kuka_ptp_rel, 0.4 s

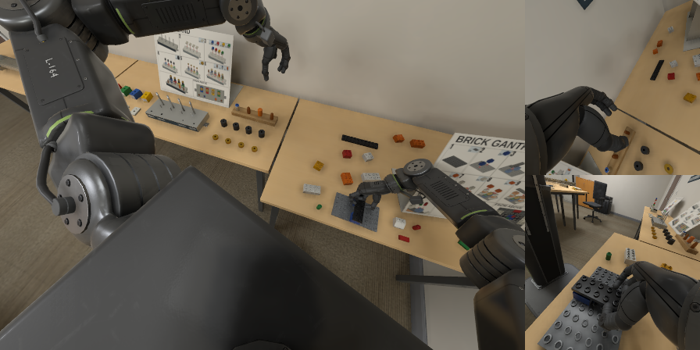R joints 68 17 -103 43 130 -80 -82, 478 -111 811, -42 -14 -90, -26 96 -3, 17, tips 14 19 91, 15 58 91, 5 38 53, -9 36 47, -18 35 43. L joints 129 73 -121 114 84 -60 33, 511 311 1125, 0 0 -100, -98 18 0, 45, tips 12 -10 104, 20 -68 105, 5 -68 105, -8 -34 55, -18 -33 50. Torso joints 766. Base. Camera 105 41 1418, 38 29 -88, 61 -79 0

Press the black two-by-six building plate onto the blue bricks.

R: PTP_REL {A1 0.64, A2 0.93, A3 0.17, A4 2.02, A5 -0.21, A6 0.24, A7 1.10}
R: GRIP(7.8)
R: SET_thumb({thumb_x -0.9, thumb_y -1.0, thumb_z 0.1})
R: SET_index({index_x 0.1, index_y 1.0, index_z 0.1})
L: PTP_REL {A1 0.07, A2 0.20, A3 0.00, A4 0.15, A5 -0.04, A6 -0.05, A7 -0.04}
L: GRIP(44.8)
